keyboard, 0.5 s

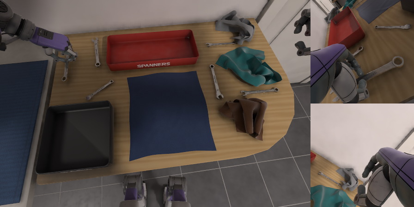R 363 291 312, -4 91 42, -9 -42 90, 9, tips 17 30 106, 18 64 108, 6 43 75, -10 40 66. L -339 475 392, -1 100 0, -99 -1 -14, 2, tips 17 -34 107, 19 -56 108, 6 -45 64, -10 -43 57. Base. Head 0 66. Camera 494, 0 91 41, 100 0 0

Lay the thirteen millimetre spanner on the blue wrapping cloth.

L> d21 r22 s30 q4 x2
